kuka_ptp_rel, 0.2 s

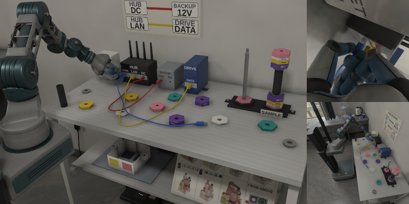R joints -49 25 48 97 52 13 85, 670 70 851, 45 -64 -62, -7 -72 69, 0, tips 0 -18 159, -21 0 85, 0 -18 114, 11 0 138. Torso joints 545. Base. Camera -444 -808 1442, 75 48 -47, 50 -86 -7

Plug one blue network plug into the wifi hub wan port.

PTP_REL {A1 0.39, A2 -0.28, A3 0.44, A4 -0.89, A5 0.02, A6 0.23, A7 -0.44}
